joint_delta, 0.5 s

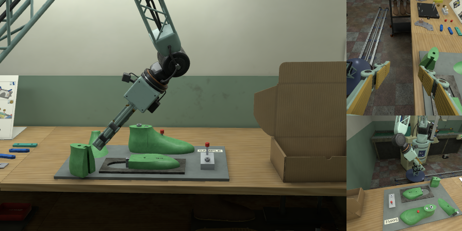R joints 37 45 105 38 62 30, 650 -236 190, 3 66 -75, 100 -8 -3, 86. Torso joints 220. Base. Camera -767 -541 662, 96 6 -27, 6 -100 -1

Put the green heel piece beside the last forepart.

R463521542744453478500 B500500500
